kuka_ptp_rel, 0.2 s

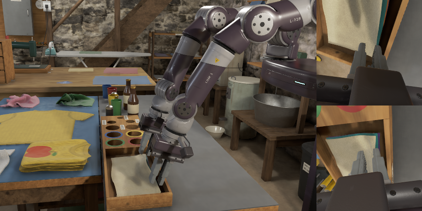R joints -12 77 2 74 -18 9 119, 592 -86 53, 31 2 -95, -95 -1 -31, 16. L joints -10 65 28 57 -10 12 -72, 590 105 54, 31 -2 -95, -95 1 -31, 16. Torso joints 840. Base. Camera 751 829 486, -20 -94 -28, -98 20 3

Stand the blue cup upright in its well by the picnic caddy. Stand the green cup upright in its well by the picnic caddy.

R: PTP_REL {A1 0.45, A2 -1.86, A3 -1.61, A4 2.46, A5 10.14, A6 2.68, A7 -10.63}
L: PTP_REL {A1 0.46, A2 -2.22, A3 -1.10, A4 2.32, A5 5.93, A6 3.14, A7 -5.76}
